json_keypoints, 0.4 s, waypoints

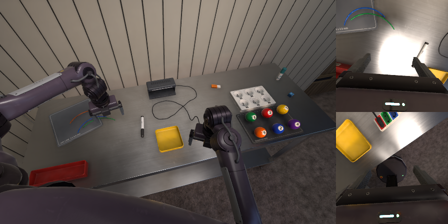R 441 -45 176, 0 0 -100, 0 -100 0, 110. L 480 417 150, 7 6 -100, 63 -78 0, 110. Base. Camera 126 23 798, 57 16 -81, 28 -96 0
{"right": {"points": [441.5, -44.4, 295.6, 441.2, 20.3, 175.5, 441.2, -109.7, 175.8]}, "left": {"points": [471.8, 410.0, 269.9, 521.5, 366.9, 150.3, 439.5, 467.7, 150.5]}, "base": [0.0, 0.0, 0.000]}

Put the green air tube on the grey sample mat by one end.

{"right": {"points": [441.3, -43.9, 295.7, 441.1, 20.7, 175.5, 441.1, -109.3, 175.9]}, "left": {"points": [495.9, 428.9, 247.7, 544.7, 415.7, 128.7, 465.3, 469.8, 129.0]}, "base": [-0.1, 0.2, 0.000]}
